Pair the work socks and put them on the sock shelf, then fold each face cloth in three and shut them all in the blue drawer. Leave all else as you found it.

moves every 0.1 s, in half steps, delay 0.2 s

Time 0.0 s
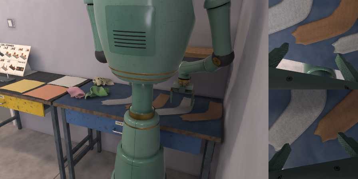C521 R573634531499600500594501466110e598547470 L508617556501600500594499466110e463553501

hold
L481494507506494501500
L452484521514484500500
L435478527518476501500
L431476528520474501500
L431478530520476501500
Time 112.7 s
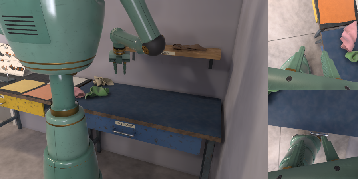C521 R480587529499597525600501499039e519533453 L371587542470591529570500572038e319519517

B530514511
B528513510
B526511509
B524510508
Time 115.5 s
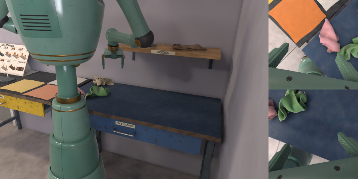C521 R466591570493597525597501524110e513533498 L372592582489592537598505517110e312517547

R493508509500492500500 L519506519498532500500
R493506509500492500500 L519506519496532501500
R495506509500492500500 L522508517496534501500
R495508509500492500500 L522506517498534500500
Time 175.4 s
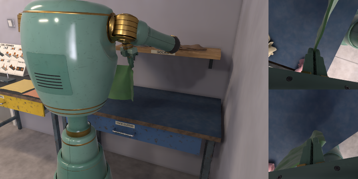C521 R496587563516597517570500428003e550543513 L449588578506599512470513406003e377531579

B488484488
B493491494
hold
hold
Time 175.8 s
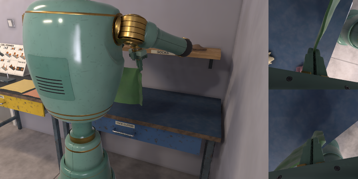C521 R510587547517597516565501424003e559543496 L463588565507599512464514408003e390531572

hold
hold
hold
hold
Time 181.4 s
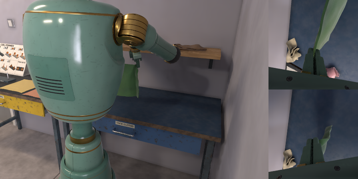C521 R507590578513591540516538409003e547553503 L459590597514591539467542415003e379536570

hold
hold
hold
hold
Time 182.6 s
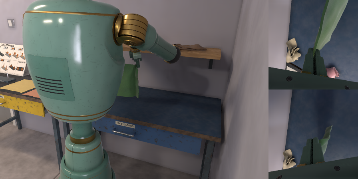C521 R507590578513591540516538409003e547553503 L459590597514591539467542415003e379536570

hold
hold
hold
hold
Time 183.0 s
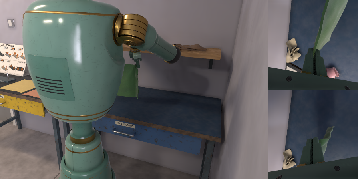C521 R507590578513591540516538409003e547553503 L459590597514591539467542415003e379536570

hold
hold
hold
hold
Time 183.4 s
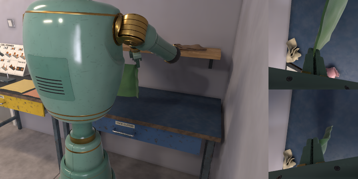C521 R507590578513591540516538409003e547553503 L459590597514591539467542415003e379536570

R499510496503504496500 L501510496
R499520492503504492500 L501520494
R499524490501504490500 L501522494
R500524488501504492500 L499522492
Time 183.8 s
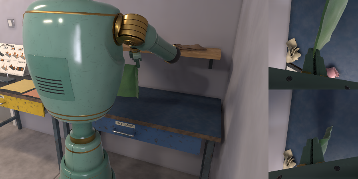C521 R507590578515590541515538409003e547553503 L459590597514591539467542415003e379536570

R495526479499502494500 L495526481498500500500
R490526470496500497500 L490528470496500499500
R488524468496500499500 L488526468494500499500
R487526466494500499500 L488526468494500499500
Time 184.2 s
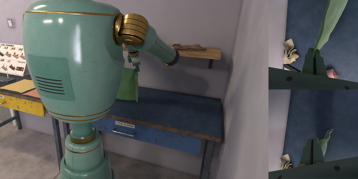C521 R507596575521589540516538409003e546556501 L459596594514591538467541415003e379539569

R487528466494500499500 L487528466494500501500
R488528468494498497500e488536482 L487528466494502501500
R488528468494498497500e477552475 L487528466492502501500
R488526468494500499500e476552472 L486526468492500499500
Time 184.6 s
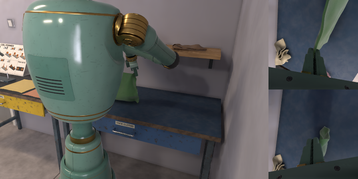C521 R504602568522590537517534407003e546559499 L456602587514593534467537413003e377542568

R487526466494500499500e476548472 L486524468494500499500
R487526466494500497500e474546472 L486526468494502501500
R487526466494500497500e476540472 L488526468494502501500
R487528466494498497500e478536473 L488528468492500501500
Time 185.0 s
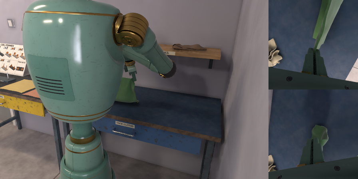C521 R502608561522592533518530406003e541570493 L453609580515594529467533412003e374546566

R488530468494498499500e478536471 L488528468492500499500
R488530470494498499500e478534469 L486528468494500499500
R488530470494498499500e477532466 L486528468494500499500
R488530470494498499500e475532464 L488530468492502499500
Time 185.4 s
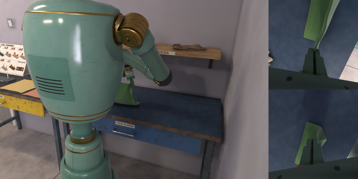C521 R499615554523593530519525405003e536579487 L451615573515596524466528410003e372549565

R488528468494496499500e475530464 L488530468492502499500
R488528468494496499500e477528464 L488530470492500499500
R490528468496498499500e477526464 L488528470494500499500
R490530470496498499500e477524462 L488528470494502499500
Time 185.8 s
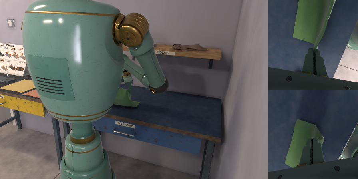C521 R496622547523594526522521405003e531586479 L448622566516597519465524409003e369553562

R490530470494498501500e475520464 L490528470492502499500
R488528468494496501500e475518464 L490530468492500499500
R488528468494496499500e475518464 L488530468494500499500
R490528470494498499500e475516466 L487528466494500499500
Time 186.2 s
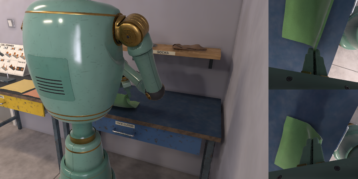C521 R494628540522595523524518404003e525591471 L446628559517598514465519408003e367556560

R488530470494498499500e474514468 L486528468494500499500
R488528472494498499500e476512468 L490528472492500499500
R492516483e487508480 L494518483
Re497504493
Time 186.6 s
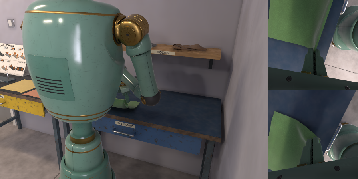C521 R492635533521596519526513404003e520594463 L443635552517598510465515408003e365560557

hold
hold
hold
R506502515489506505500 L504502515491502507500
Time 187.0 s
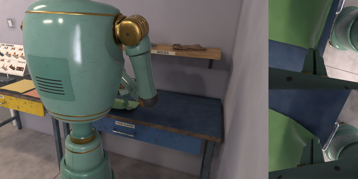C521 R491637531521596518526512404003e518595461 L442637550517598507465513407003e365561556

R510504530480512509500 L508504531482502512500
R511504536476514511500 L511502538478502513500
R511504536477514509500 L511502538478500513500
R512508532477516505500 L510508532478500513500
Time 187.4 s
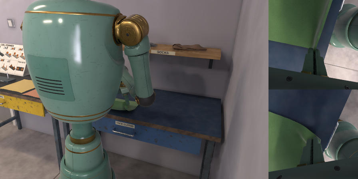C521 R492638536518598507520504402003e515595465 L443638555512599499464503407003e368560558

R514516528477518503500 L510516528478502513500
R512520528478518501500 L512520530478500513500
R512520526478516501500 L510520530480500511500
R509522522480514501500 L509522523482500510500
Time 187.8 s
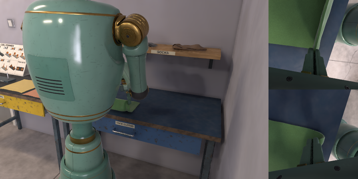C521 R495641543513598487508486401003e507593478 L446641562502598481464483408003e377558561

R508526517482514501500 L506528517482500510500
R506528515484514502500 L504530513485502508500
R506526513485512504500 L504528513487502506500
R503514507492508503500 L503518508491500505500
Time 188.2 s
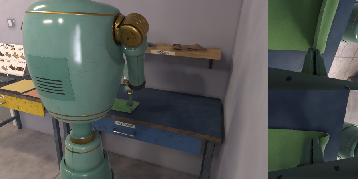C521 R497647547510595470497470405003e504587491 L447647567494594467466467412003e389561560

hold
R500500498500500500500
hold
hold
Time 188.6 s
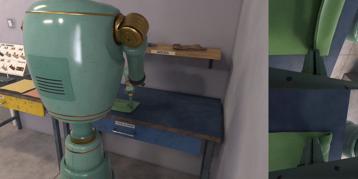C521 R498650549507593464493465407003e504582498 L448650568492592462466462414003e397564558

hold
hold
hold
R500500498
hold
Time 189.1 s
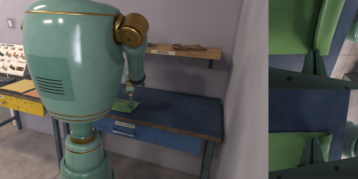C521 R498650549507593464493465407003e504582498 L448650568492592462466462414003e397564558

hold
hold
R500500498500500500528 L500498498500500500528
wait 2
R500498500 L498500500
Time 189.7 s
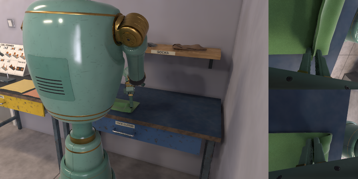C521 R498650548507593464493465407020e504582498 L448650568492592462466462414026e396563558

hold
hold
hold
R502482512504498501500 L506482511504500499500
R506464525508494501500 L511464522508500497500
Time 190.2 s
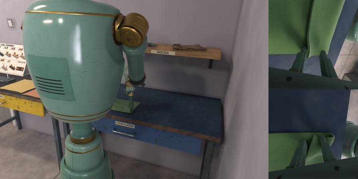C521 R498650548507593464493465407031e504582498 L448650568492592462466462414031e396564558

R510458528510494503500 L513460524508498497500
R510462526510492503500 L511464522508498497500
R510474518508480503500e516498500 L506474517507500497500
R507486509507470505500 L505484511505500497500
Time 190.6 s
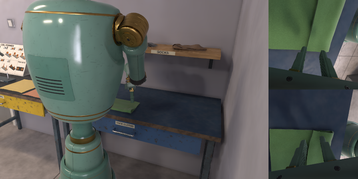C521 R499644553507595469496469405031e505581498 L450644572494594467466467412031e395560560

R507490507507466505500 L503488507505500497500
R507490505507464505500 L503488507507500495500
R505490505507464505500 L501490508507498495500
R505492507507466505500 L501490508505498495500
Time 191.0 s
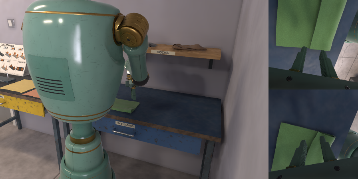C521 R501639556509597478520476405031e508582497 L451639575496596472465472410031e393558562

R507492507507466505500 L503488508505500495500
R507490507507464505500 L503488508505500497500
R505490507507464505500 L503490507505500497500
R505490507507466505500 L501490508505500495500
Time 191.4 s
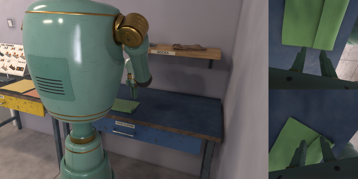C521 R502637558511598486546483413031e512583495 L451637577500597476465478409031e390557563

R505488507507466505500 L501488508505500495500
R505488507509466505500 L501488508505500495500
R505488507509466505500 L501490508505500495500
R503490507507464505500 L503490508507500497500
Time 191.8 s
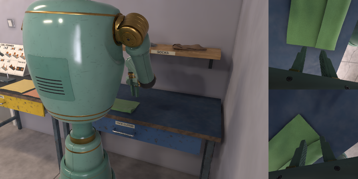C521 R503635559509599495569490428031e517584492 L452635579504598479464482408031e387555563

R505490507507464505500 L503488508507498497500
R505490507507466505500 L503488508505498495500
R503490507507466505500 L501490508505500495500
R501490506507464505500 L501490506505500497500
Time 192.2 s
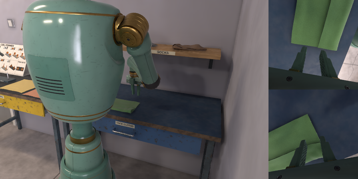C521 R504633561506600503586497449031e522584490 L452633581507598484465487407031e385554564

R501494506506464503500 L503496507505500497500
R503500507504464501500 L503502507
R503504508502464500500 L503504505
R501504506502464502500 L503502505502500498500
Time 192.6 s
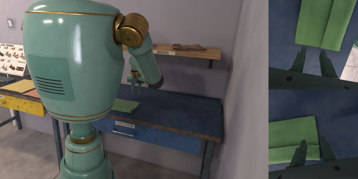C521 R505631562501600509597501474031e526583489 L453631583510599487464491407031e383554564

R501504504502464502500 L503502505
R501502504502464500500 L503502505
R501502506502464500500 L503502505502500498500
R501502506502466502500 L503504505
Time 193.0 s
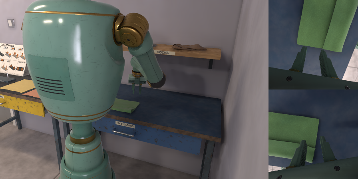C521 R505632563498599510600502502031e529581489 L454632584511599488464493407031e384554564

R501504506502464502500 L503504505502500498500
R501504506504464501500 L503504505
R501502506504464501500 L503502505500500498500
R501502506502464500500 L503502505502500498500
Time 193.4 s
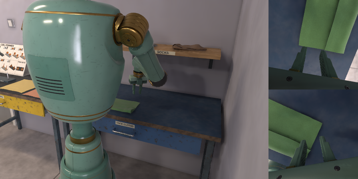C521 R505633565494599510596503527031e531580490 L454633585512599489464494407031e385555564

R501502506502464500500 L503502505502500498500
R501504504502464500500 L503504505502500498500
R501504504502464502500 L503504507502498498500
R501502506502464502500 L503502507
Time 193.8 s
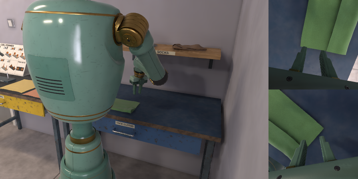C521 R506634566491599510583502555031e532578491 L455634587513599490464496407031e385555563

R501502506502464500500 L503502505502500498500
R501502504504464501500 L503502505
R501502504504464501500 L501502504502500498500
R501502504502464500500 L503504505
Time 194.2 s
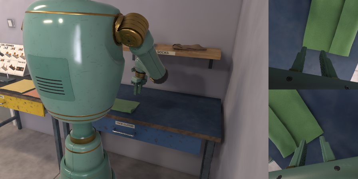C521 R506635567487599508564502576031e532577493 L456635588514599492464497407031e386556563

R501504506502464502500 L503504505502500498500
R501504504502466502500 L501504504
R500500502502480500500 L500502502500500498500
hold
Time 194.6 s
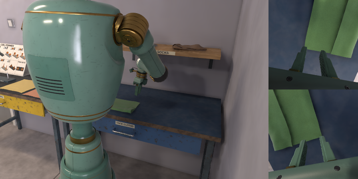C521 R507636569484599506541501591031e532575495 L457636589515599493464499407031e387557563

hold
hold
R498520500499500496500 L502522498501500504500
R496542501497500492500 L502544498503500507500
R496550501497500492500 L500550500505500509500
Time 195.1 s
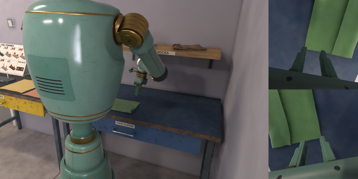C521 R507636569484599506536500593031e532575496 L457636589516598493464499407031e387557563

R498546500497500492500 L500548502505500509500
R498546498497500492500 L500548500505500509500
R498542500497500492500 L500542500505500507500
R500526500499500494500 L500526500503500505500
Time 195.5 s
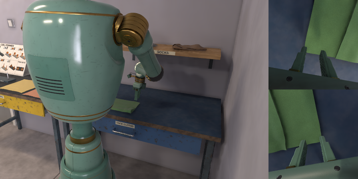C521 R506646569490599503535501594031e526576498 L457646590510599495464499407031e394561560

hold
hold
hold
hold
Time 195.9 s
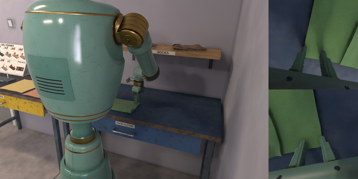C521 R506652569494600502535501594031e522576500 L457653590506600497464500407031e398564557

R500502500 L500502500
R500504500 L500504500
R498504500 L500504498
R498504500 L500504498
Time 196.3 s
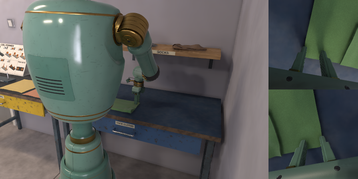C521 R506653569494600502535501594031e522576500 L457653590506600498464500407031e398564557

R498506500 L500506498
R500506500 L500506498
R500506498 L500506498
hold
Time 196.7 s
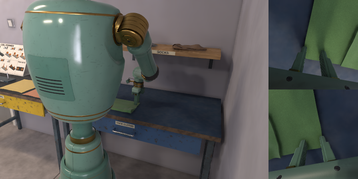C521 R506654569494600502535500594031e521576501 L457654590506600498464500407031e399565557

hold
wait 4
R500504500500500500490 L500506498498500500490
R500504500500500500490 L500506498498500500490
R500504500500500500492 L500504500500500500491
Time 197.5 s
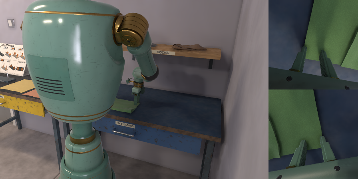C521 R506654569494600502535500594030e521576501 L457654590506600498464500407026e400565557

hold
R500506498
hold
R500504498500500500493 L498506498500500500493
R500504498500500500493 L498506498500500500493
